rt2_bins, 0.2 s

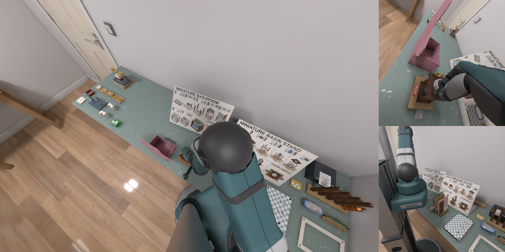R 57 408 108, 6 2 -100, -6 100 2, 0, tips 15 39 124, 16 56 125, 7 44 66. Base. Head 61 62. Camera -29 229 900, 22 40 -89, 87 -49 0

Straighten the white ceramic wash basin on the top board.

0 128 128 128 128 128 128 255 128 126 128 127 132 128 128 128 128 128 128 128 128 128
